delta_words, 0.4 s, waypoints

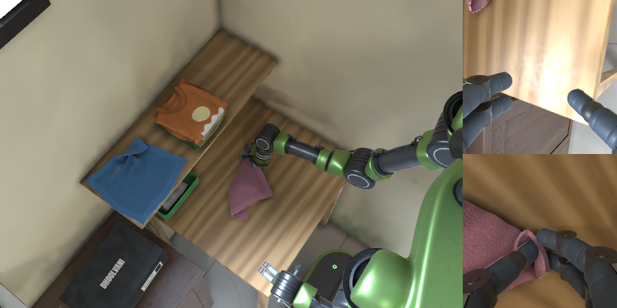R 5 1662 812, -32 82 47, -14 -53 84, 0, tips 0 -8 147, 12 6 148, -12 7 147. L 71 1604 330, -35 79 50, 66 59 -47, 50, tips 0 34 146, 12 -33 146, -12 -33 146. Base. Camera 2493, -4 90 44, 100 4 0

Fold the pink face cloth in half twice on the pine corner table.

R left 2 up 4 away 8 open 19t500483499i500518499m500518499 L left 1 away 1 open 1t500500500i500500500m500499500 B500500500
